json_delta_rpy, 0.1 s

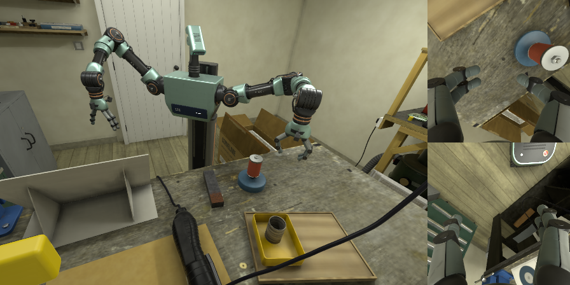R 411 -361 146, 0 0 -100, 0 100 0, 126, tips 0 -75 146, 12 74 147, -12 74 147. L 410 568 199, 0 0 -100, -17 -99 0, 60, tips 0 39 137, 12 -38 139, -12 -38 139. Base. Camera 1131 443 636, -82 -23 -52, -30 95 6

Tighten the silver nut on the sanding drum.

{"left": {"position": {"x": 0.1, "y": 5.3, "z": 0.0}, "rotation": {"roll": -0.1, "pitch": 0.1, "yaw": 2.5}}}
